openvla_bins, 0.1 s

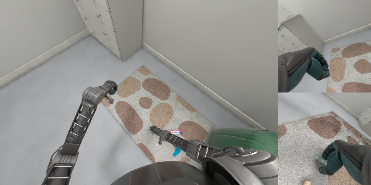R 164 436 1045, 7 46 89, -76 -55 34, 33, tips 15 23 125, 24 72 126, 6 70 125, -10 40 66. L -177 -11 664, 0 33 94, -25 91 -32, 12, tips 16 -32 125, 24 -58 126, 7 -61 125, -10 -43 56. Base. Head -15 69. Camera 1159, 0 -36 -93

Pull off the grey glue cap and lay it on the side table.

128 126 122 128 128 128 114 128 128 128 128 128 128 128 128 128 128 128 128 128 128 128 128 128 128 0 128 128 128 128 128 128 128 128 128 128 128 128 128 128 128 128 128
